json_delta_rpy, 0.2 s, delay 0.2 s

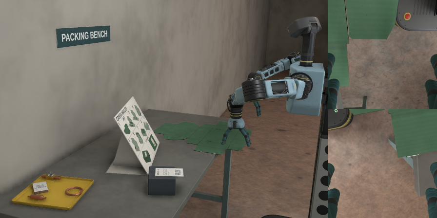R 358 -334 874, 8 2 -100, 98 -17 7, 112, tips 19 -66 131, 19 66 131, -19 66 131, -19 -66 131. L 347 185 840, -7 0 -100, -100 0 7, 112, tips 19 66 131, 19 -65 132, -19 -66 131, -19 66 131. Base. Camera 64 2002 1493, 34 -90 -26, -93 -36 2

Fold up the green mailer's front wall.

{"right": {"position": {"x": 10.7, "y": 30.1, "z": 7.7}, "rotation": {"roll": 1.6, "pitch": -2.4, "yaw": 3.6}}}
